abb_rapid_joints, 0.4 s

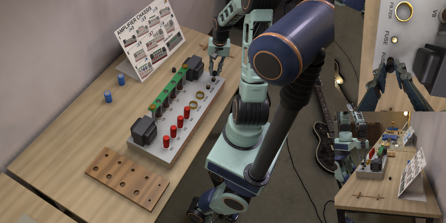R joints 60 28 10 116 -8 37 -160, 297 -338 954, 0 0 -100, 90 43 0, 20. Torso joints 416. Base. Camera -76 718 2040, 32 -52 -79, -85 -52 0
MoveAbsJ [60.0,27.7,10.1,116.1,-7.9,37.1,-160.0], vmax, fine, tool0;
g_MoveTo 20.4;
Set_torso [416.0];
Set_base [0.0,0.0,0.0];

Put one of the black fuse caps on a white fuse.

MoveAbsJ [59.8,28.8,9.9,116.1,-8.3,36.0,-159.7], vmax, fine, tool0;
g_MoveTo 10.0;
Set_base [0.0,-0.1,0.0];
